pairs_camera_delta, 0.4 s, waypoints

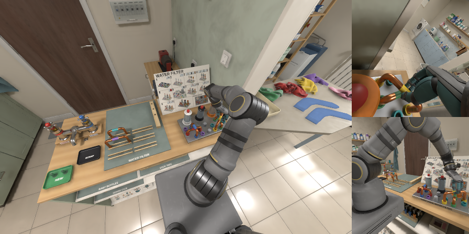R 294 5 770, 1 63 78, 84 42 -35, 10, tips 13 27 105, 17 48 105, 3 50 105. Base. Head -19 51. Camera 1545, 0 -63 -78

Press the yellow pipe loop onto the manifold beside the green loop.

position x=+0 y=+1 z=+1 grip=-10 thumb thumb_x=+4 thumb_y=+29 thumb_z=-14 index index_x=-1 index_y=-20 index_z=-9 middle middle_x=+1 middle_y=-8 middle_z=-4 | base forward=+0 left=+0 turn_left=+0.0
